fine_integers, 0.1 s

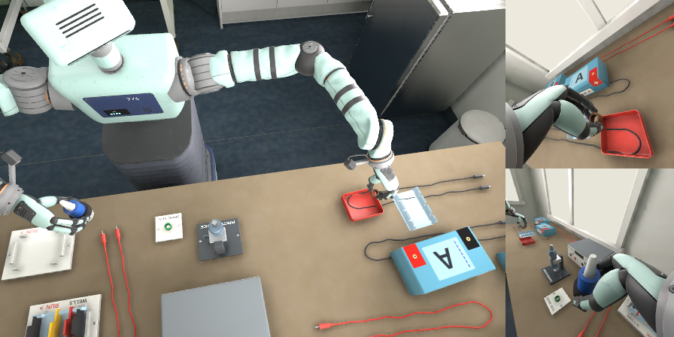R 467 -62 247, -30 54 -79, 88 48 0, 37, tips 13 14 105, 18 63 106, 3 64 106. L 458 692 133, 0 0 -100, -78 -63 0, 15, tips 13 -24 104, 18 -52 105, 4 -51 105. Base. Camera 722 285 875, -45 8 -89, 12 99 3
46729,-6158,24714,-12862,-21809,-4465,3718,1302,1356,10461,1756,6292,10568,320,6376,10553,45765,69158,13263,28315,-13593,20,1504,1315,-2356,10426,1791,-5165,10546,391,-5075,10453,0,0,0

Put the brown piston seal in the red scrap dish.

46754,-6144,24615,-12849,-21800,-4465,2170,1345,2166,10359,1725,5850,10516,343,5999,10463,45742,69129,13159,28303,-13593,-3,27,1390,-3165,10222,1750,-4551,10337,409,-4805,10348,1,-12,-1
